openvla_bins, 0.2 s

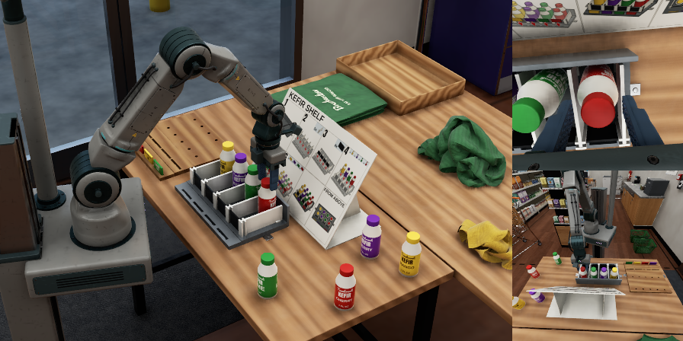R 32 28 2233, 0 82 57, 52 49 -70, 50. Base. Camera 1438, 0 -82 -58

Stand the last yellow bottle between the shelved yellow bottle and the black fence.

142 116 109 129 130 125 116 128 128 128
